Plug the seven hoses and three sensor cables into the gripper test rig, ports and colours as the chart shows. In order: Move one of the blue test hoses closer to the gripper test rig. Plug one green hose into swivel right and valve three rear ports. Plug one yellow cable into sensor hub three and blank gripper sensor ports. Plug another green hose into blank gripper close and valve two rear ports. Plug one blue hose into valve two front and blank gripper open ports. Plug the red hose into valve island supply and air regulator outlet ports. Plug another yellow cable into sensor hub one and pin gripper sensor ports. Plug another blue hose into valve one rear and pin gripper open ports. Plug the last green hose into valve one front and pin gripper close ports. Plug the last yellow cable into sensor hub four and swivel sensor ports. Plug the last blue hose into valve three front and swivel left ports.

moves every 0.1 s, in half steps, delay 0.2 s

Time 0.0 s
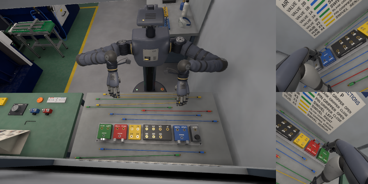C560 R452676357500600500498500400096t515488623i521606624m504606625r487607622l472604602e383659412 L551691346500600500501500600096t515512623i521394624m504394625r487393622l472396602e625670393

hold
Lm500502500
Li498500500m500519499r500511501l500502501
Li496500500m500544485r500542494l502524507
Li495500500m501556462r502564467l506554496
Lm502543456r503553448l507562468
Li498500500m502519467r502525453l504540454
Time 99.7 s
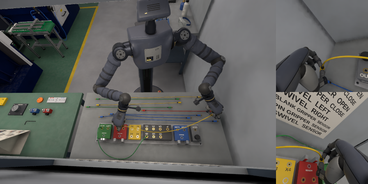C560 R453712302491598483460481411002t518534606i518557608m506545562r490543555l478542550e405700375 L609712318514598484438521575002t517465606i518442609m507454562r490457555l478458551e633681412

hold
hold
hold
hold
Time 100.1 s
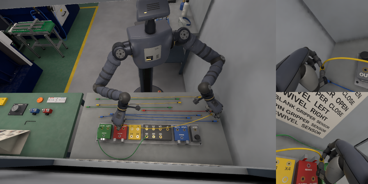C560 R453712303491598483460480411002t518534606i518557608m506545562r490543555l478542550e405700376 L609712319514598483438522575002t517465606i518442609m507454562r490457555l478458551e633681412

hold
hold
hold
hold
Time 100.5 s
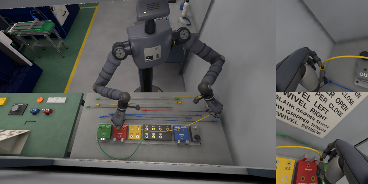C560 R453712303491598482460480411002t518534606i518557608m506545562r490543555l478542550e405700376 L609712319514598483438522575002t517465606i518442609m507454562r490457555l478458551e633681412

R501492497494508489500 L484490484493496511500
R504484492488516476500 L469482468486492521500
R505482490487520473500 L464482461485490526500
R505482488487520473500 L464484461485490526500
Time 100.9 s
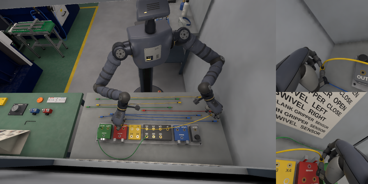C560 R453710302496598480455480413002t518534606i518557608m506545562r490543555l478542550e405701376 L606710316509598480435521573002t517465606i518442609m507454562r490457555l478458551e632681411

R507482489488518475500 L464482461483490524500
R508482491488518475500 L465482463483492524500
R506482492487520473500 L465482463485492524500
R506484492487520473500 L465482463485490524500
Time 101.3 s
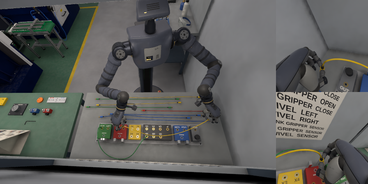C560 R455707299511595471441483421002t518534606i518557608m506545562r490543555l478542550e409705377 L599707308494595470427516567002t517465606i518442609m507454562r490457555l478458551e627685406

R507484489488518475500 L464482461483490526500t500491496e478508476
R507484489486518475500 L463484462483490526500
R511492488485520473500 L460492460485490524500
R518504484488518475500 L456504460484490522500
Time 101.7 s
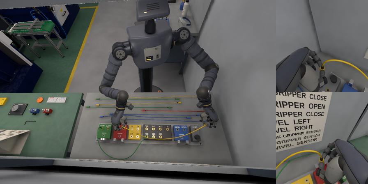C560 R457703297525588460427490432002t518534606i518557608m506545562r490543555l478542550e414709379 L590703299479588458420509560002t517465606i518442609m507454562r490457555l478458551e622688400

R529534478490514480500e530524514 L449534459486490517500
R536564476492510488500e528526523 L447564465489490512500
R538582480494506494500i502490494m500500501r499500501l500500501e526526529 L452580475492490507500t501490495i503512493m500500501
R534588489496502499500e520524531 L461586489496492501500t501488494i503513492
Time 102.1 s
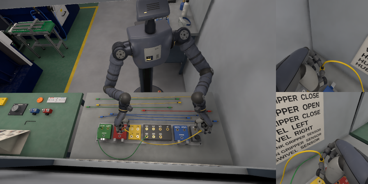C560 R462705293534578448418498443002t518534606i518557608m506545562r490543555l478542550e421714381 L580704290469579447415502553002t516465606i518442609m507454562r490457555l478458551e613693395

R530586501496500501500t501512494i503488493e513522536 L472582503497494499500t501489494i501512492
R525580511t501514493i503486492e510518537 L479578513497496499500t502491495i498509494
R520578517498500501500t501513493i501487492e508516537 L483576518497496499500
R514574519498500501500t501510494i497490493m500500499r500501499 L485570519
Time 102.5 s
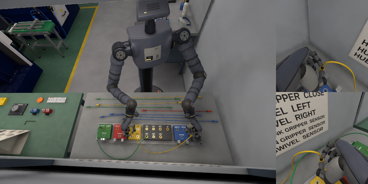C560 R470726290534576444416498446002t518534606i523557608m506545563r489543556l478542551e426720387 L571725287471576442412502547002t515466606i518443609m507454563r490457555l478458551e604701395

R508546512t502508496i500491495 L492542513t502491496
L497512505500498500500
R500500500
Rm500500501 L500500500500500500500
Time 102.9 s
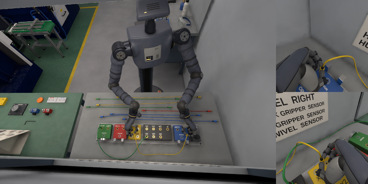C560 R472738293534575443416497446002t517534606i518557609m506545562r489544556l478542551e427723394 L568737290472575440411503546002t516466606i520443609m507454563r490457555l478458551e601707399

hold
hold
hold
hold
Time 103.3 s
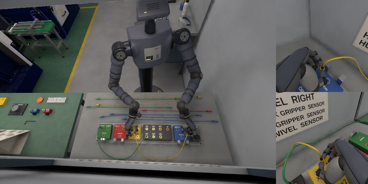C560 R472738293534575443416497446002t518534606i518557609m506545563r489544556l478542551e427723394 L568737290472575440411503545002t516466606i520443609m507454563r490457555l478458551e600707399

R513510494 L486510494
R524522490 L473522488
R524526490 L473526488
R518522490 L478524490
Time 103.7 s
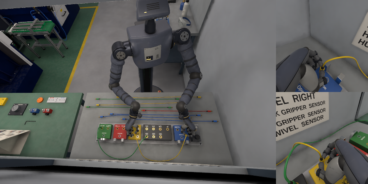C560 R473739292534575443416497446002t518534606i518557609m506545563r489544556l478542551e428723394 L567737289472575440411503545002t516466606i520443609m507454563r490457555l478458551e599708399

R511518494 L488520495
R506514500 L496516499e497500497
R503512501 L501512502
R502512499 L500508500
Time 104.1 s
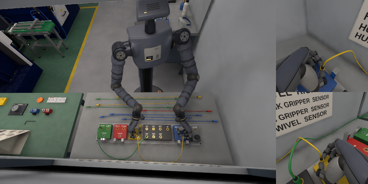C560 R478744290534575443416497446002t518534606i518557609m506545563r489544556l478542551e432724393 L562743287472575440411503545002t516466606i520443609m507454563r490457555l478458551e594709397

R500510500 L500508500
R500508500 L503510501
R500508500 L503512503t503490495i501510494
R502510499 L503514503t503487494i501512493
